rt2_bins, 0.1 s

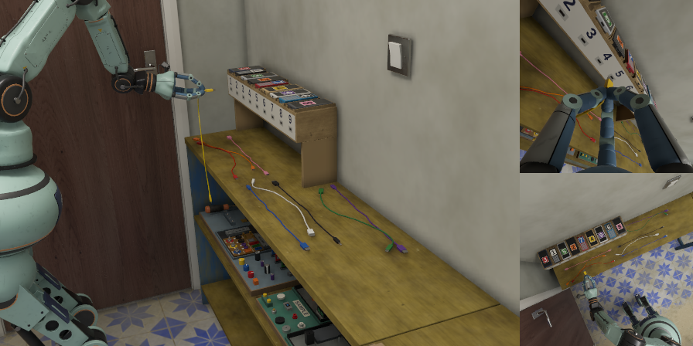R 584 232 999, 95 -18 -26, -5 -90 43, 0, tips 0 -6 148, 5 3 147, -6 5 147. Base. Camera -35 -1587 1460, 38 85 -37, 90 -43 -5

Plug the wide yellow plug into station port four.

0 139 127 120 128 128 128 255 128 128 128 128 128 128 128 128 128 128 128 128
